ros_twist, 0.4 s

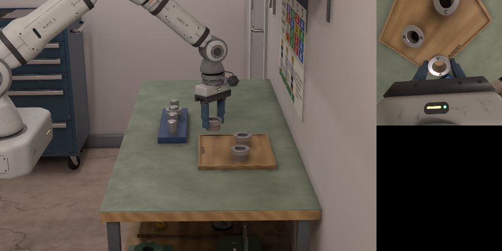R 652 207 86, 0 0 -100, -69 -72 0, 55. Base. Camera 623 -1590 703, -2 94 -33, 100 2 -2

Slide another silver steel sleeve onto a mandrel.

twist: {linear: {x: -0.119, y: 0.162, z: 0.059}, angular: {x: 0.00, y: 0.00, z: 0.00}}
gripper: {position: 0.045}
cmd_vel: {linear: {x: 0.000, y: 0.000}, angular: {z: 0.000}}
